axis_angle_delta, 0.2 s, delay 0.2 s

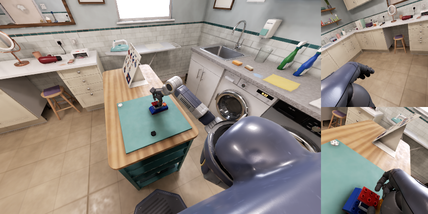R 568 -317 87, 3 16 -99, 99 -10 1, 23, tips 16 19 108, 17 68 109, 6 45 63, -10 43 56, -22 42 51. L 234 389 245, 35 -17 -92, -79 -58 -19, 96, tips 15 12 123, 21 -106 124, 4 -106 125, -13 -107 122, -28 -104 102. Base. Head -33 45. Camera 100 -45 590, 59 -39 -71, -55 -84 0

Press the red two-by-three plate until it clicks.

right position: -0.1 0.1 0.5; rotation: -0.15 -0.95 -0.28 0.1; gripper: 2.1; thumb: 0.0 0.2 -0.1; index: -0.1 0.5 -0.1; middle: 0.0 -0.2 1.0; ring: 0.0 -0.2 0.6; little: 0.1 -0.2 0.6
left position: 0.0 0.0 0.0; rotation: -0.63 -0.78 0.00 0.1
base: 0.0 0.0 0.0
